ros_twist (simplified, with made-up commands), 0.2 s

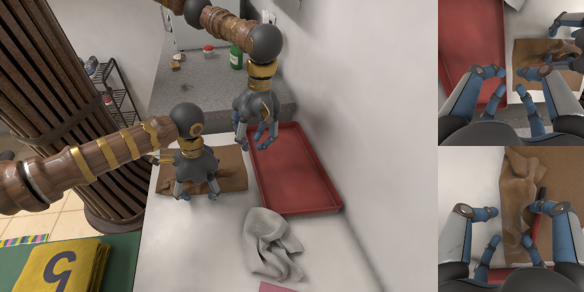R 627 -143 846, -3 1 -100, 37 93 0, 83, tips 0 -51 179, 65 0 180, 0 52 179, -51 0 179. L 760 -1 953, 0 -15 -99, -35 -93 14, 40, tips 0 30 179, 30 0 179, 0 -30 178, -29 0 179. Base. Camera 834 -445 1419, -26 62 -74, 94 33 -5

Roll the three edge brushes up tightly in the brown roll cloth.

right_twist: {linear: {x: 0.004, y: -0.002, z: -0.007}, angular: {x: 0.00, y: 0.00, z: 0.00}}
right_gripper: {position: 0.080}
right_thumb: {thumb_x: 0.000, thumb_y: 0.000, thumb_z: 0.000}
right_index: {index_x: -0.043, index_y: 0.003, index_z: -0.002}
right_middle: {middle_x: -0.005, middle_y: -0.003, middle_z: 0.000}
right_ring: {ring_x: 0.000, ring_y: 0.000, ring_z: 0.000}
left_twist: {linear: {x: 0.003, y: 0.000, z: -0.003}, angular: {x: 0.00, y: 0.00, z: 0.00}}
left_gripper: {position: 0.040}
left_thumb: {thumb_x: 0.000, thumb_y: 0.000, thumb_z: 0.000}
left_index: {index_x: 0.000, index_y: 0.000, index_z: 0.000}
left_middle: {middle_x: 0.000, middle_y: 0.000, middle_z: 0.000}
left_ring: {ring_x: 0.000, ring_y: 0.000, ring_z: 0.000}
cmd_vel: {linear: {x: 0.000, y: 0.000}, angular: {z: 0.00}}
